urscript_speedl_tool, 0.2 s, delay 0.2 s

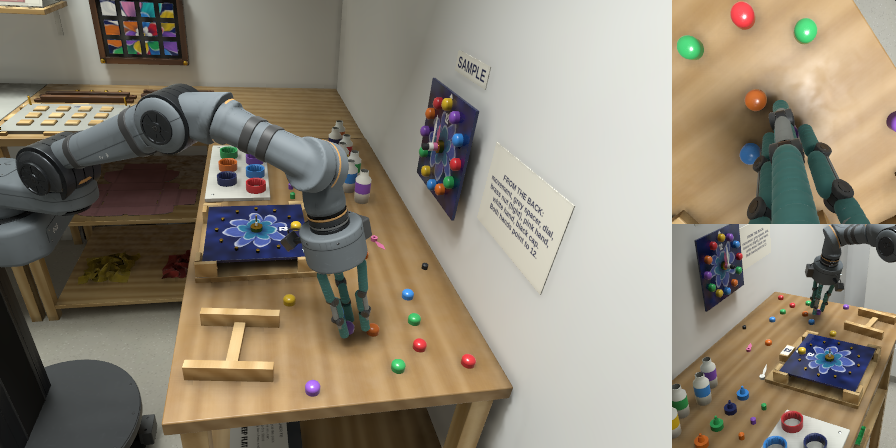R 64 567 595, 25 97 -7, 23 -13 -97, 29. Camera 591, 3 52 85, 100 -6 0

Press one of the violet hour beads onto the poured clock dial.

speedl(in_tool([-0.025, -0.211, -0.087, 0.00, 0.00, 0.00]), a=5)
rq_move(217)
